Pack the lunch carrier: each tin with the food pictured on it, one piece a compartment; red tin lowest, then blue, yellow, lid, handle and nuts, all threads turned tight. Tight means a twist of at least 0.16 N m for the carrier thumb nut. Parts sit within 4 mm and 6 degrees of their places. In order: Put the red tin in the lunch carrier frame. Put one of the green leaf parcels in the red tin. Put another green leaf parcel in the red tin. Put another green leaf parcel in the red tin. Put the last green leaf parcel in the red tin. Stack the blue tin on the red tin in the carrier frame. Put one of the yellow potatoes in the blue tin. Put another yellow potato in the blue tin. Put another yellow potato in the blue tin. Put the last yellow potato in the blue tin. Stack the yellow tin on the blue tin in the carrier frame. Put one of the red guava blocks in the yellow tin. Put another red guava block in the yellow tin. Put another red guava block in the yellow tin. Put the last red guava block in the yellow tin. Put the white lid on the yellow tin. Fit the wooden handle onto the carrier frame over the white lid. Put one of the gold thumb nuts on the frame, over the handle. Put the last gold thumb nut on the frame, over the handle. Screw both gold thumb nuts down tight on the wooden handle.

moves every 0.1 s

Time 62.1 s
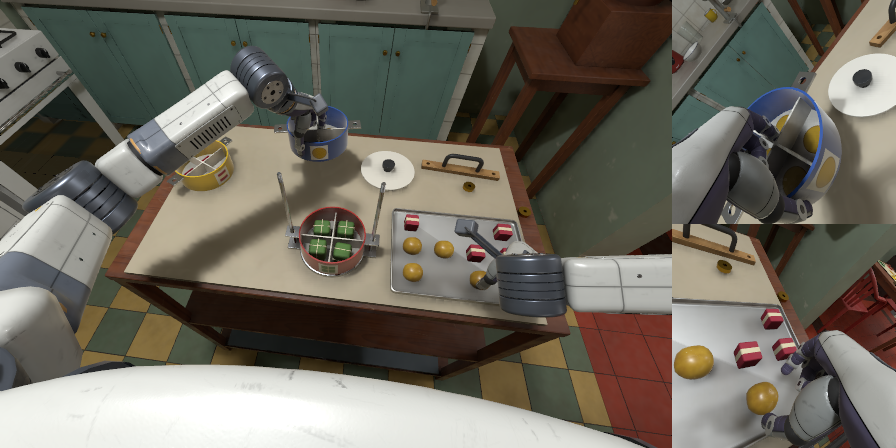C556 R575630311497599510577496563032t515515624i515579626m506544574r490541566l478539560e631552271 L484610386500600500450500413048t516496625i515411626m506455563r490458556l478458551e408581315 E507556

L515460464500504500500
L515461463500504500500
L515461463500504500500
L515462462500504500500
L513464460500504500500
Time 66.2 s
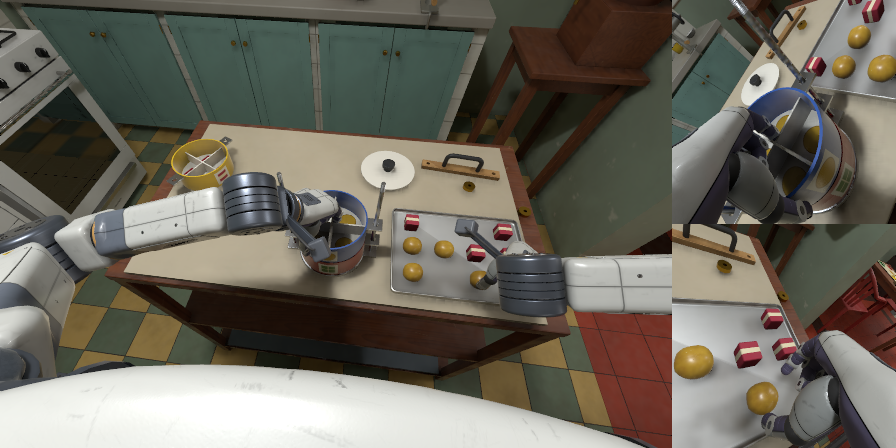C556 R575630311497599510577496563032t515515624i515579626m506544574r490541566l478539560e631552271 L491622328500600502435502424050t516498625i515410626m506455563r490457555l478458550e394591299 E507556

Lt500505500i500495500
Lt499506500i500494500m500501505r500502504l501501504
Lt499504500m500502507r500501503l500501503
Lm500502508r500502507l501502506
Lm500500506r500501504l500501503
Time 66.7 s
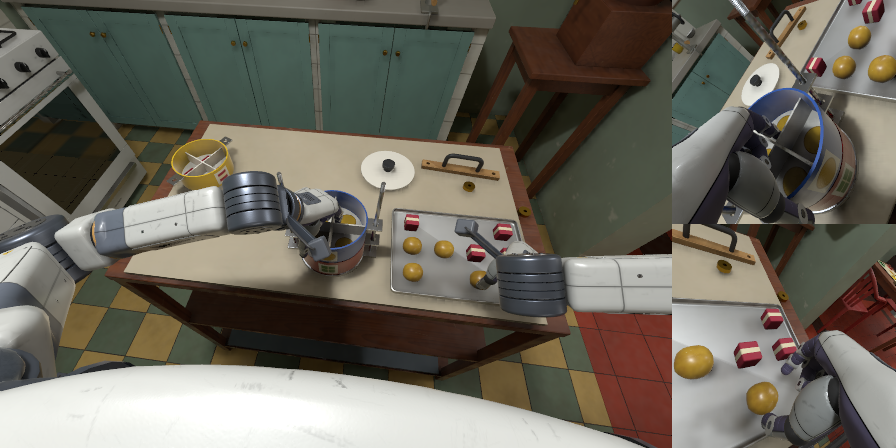C556 R575630311497599510577496563032t515515624i515579626m506544574r490541566l478539560e631552271 L491622328500600502435502424059t515504625i515403626m506457570r490459560l478460554e394591299 E507556

Lm500499504
Lr500500502l500500502
Lr500500502
Lm500500501r500500502
Lr500500502l501500502
R500504500 L500494500r500500502
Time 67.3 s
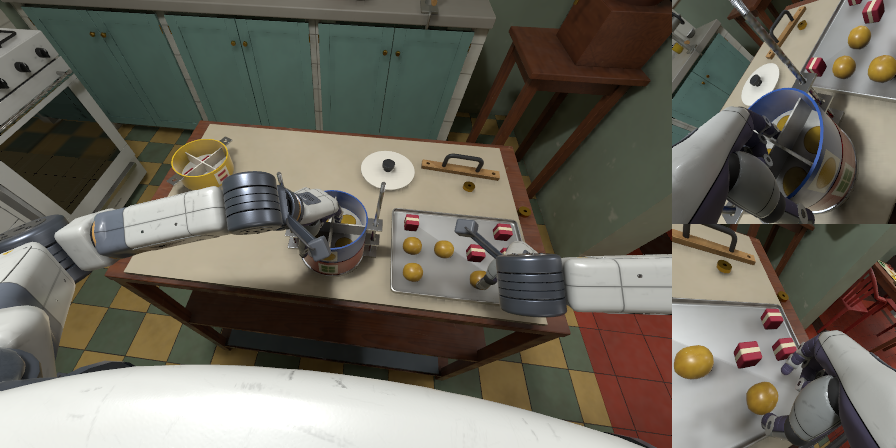C556 R575630311497599510577496563032t515515624i515579626m506544574r490541566l478539560e631552271 L491622328500600502435502424059t515504625i515403626m506457574r490460564l478461558e394591299 E507556

R500511500 L500483500
R500517500 L501468500500499500500
R500519501e498517500 L500454500500496500500
R500515500t501505500i500495500e499516498 L500445501500492501500
R501508500e500510497 L498441501500488501500
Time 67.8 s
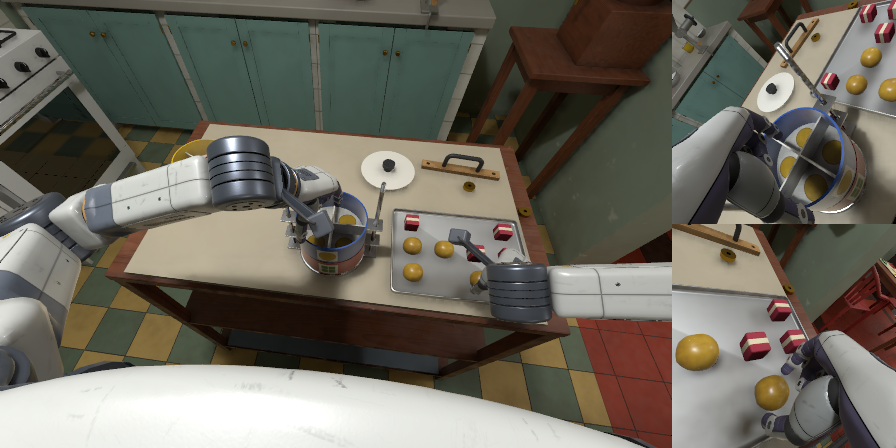C556 R575637311497599510577496563030t515516624i515578626m506544574r490541566l478539560e630558271 L491605328500600503439502420059t515504625i515403626m506457574r490460566l479461559e398585307 E507556

Rt500505500i500495500 L490447507499485500500
Rt500504500i500494500 L477457517499483500500
Rt500504500i500494500 L465472527499483500500
Rt500504500i500494500 L456486533500484500500
Rt500501500i500498500 L453497536500485500500
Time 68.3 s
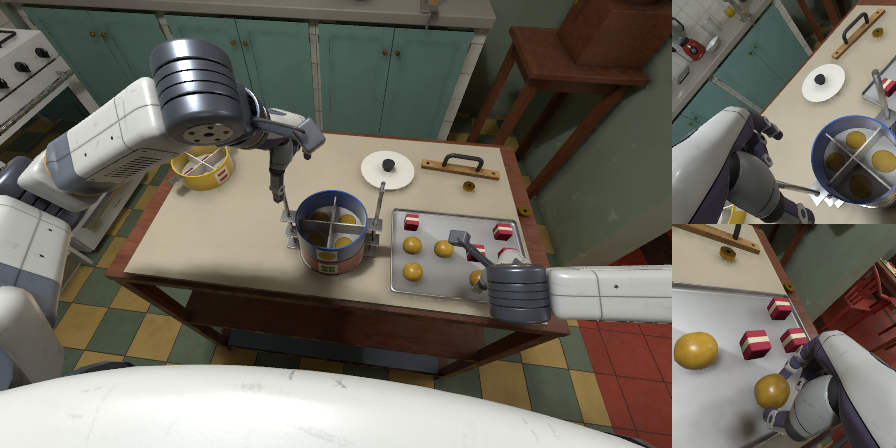C556 R575638311497599510577496563021t515521625i515571626m506544574r490541566l478539560e630559271 L481586336500600501461501408059t515504625i515403626m506457574r490460566l479461559e395575310 E507556

Rt500505499i500494499m500500499r500500499l501500499 L453502536500486500500
Rt501509498i501491497m500500497r500500497l501500497 L454506535500486500500i500499500
L455512534500486500500
Rt500510498i501490498m500500497r500500497l501500497 L456519533500486500500e479497478
Rm500500497r500500497l501501497 L457526532500485500500e482498479
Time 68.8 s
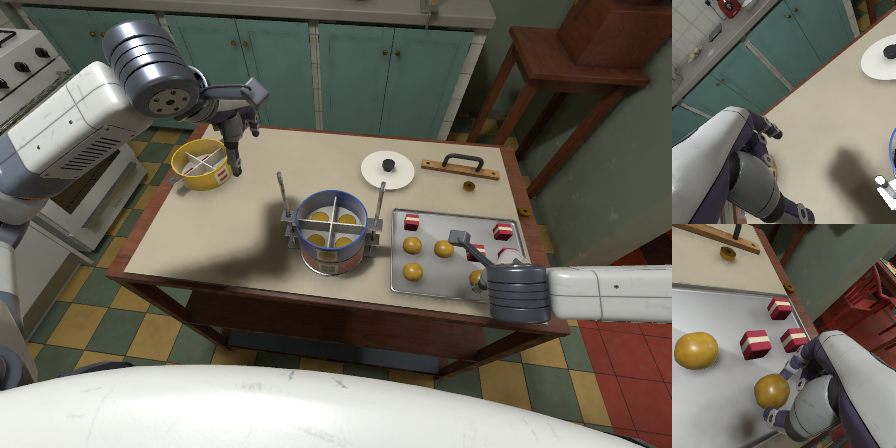C556 R575638311497599510577496563020t515522624i515569625m507544572r490541563l479539557e630559271 L457589354500600501485501401060t515504625i515402626m506457574r490460566l479461559e382573298 E507556

R500498500m500500497 L459530531500486500500
R500496500t501510498m500500497r500500497l500500498 L460531530500486500500
R500490500m500500497r500500497l500500498 L461531530500486500500
R500483500 L460532530501486500500
R500479500m500500497r500501497l500501498 L461532530501486500500
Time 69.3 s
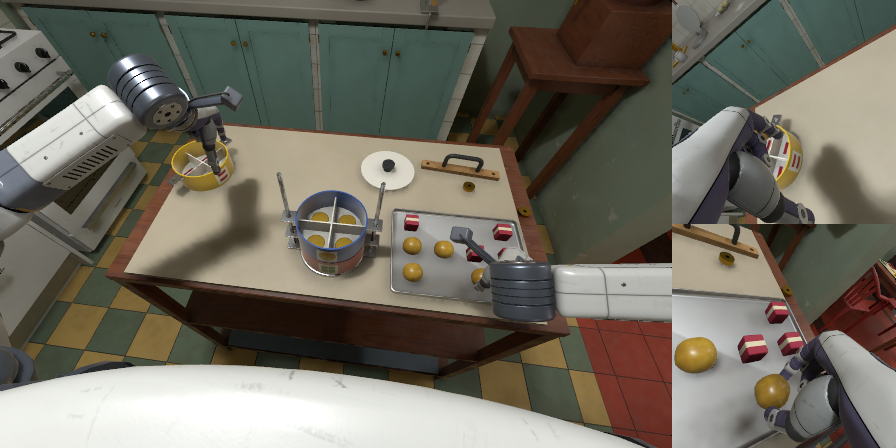C556 R575634311497599510577496563019t515522624i515569626m507544567r490540559l479540553e631557270 L434606371500600500513500401060t515504625i515402626m506457574r490460566l479461559e377575291 E507556

R500479500 L461531530501486500500
R500485500m500500497 L461531530500486500500
R500493500 L462531530500486500500
Rm500501498r499501499l500501499 L468529525500488500500
R500500501 L480525516501492500500
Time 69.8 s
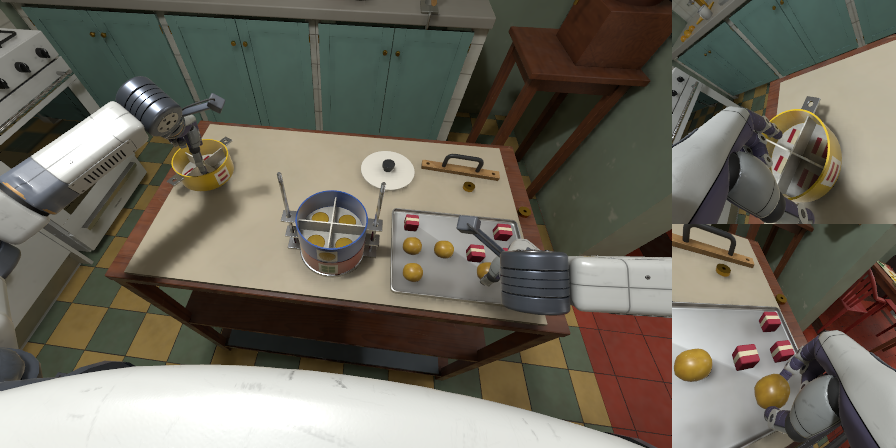C556 R575628311497599510577496563019t515522624i515569626m507544563r490541557l479541551e632555268 L415622385500600499536499407060t515504625i515402626m506457574r490460566l479461559e379580291 E507556

L490518508
L497509502
hold
hold
hold
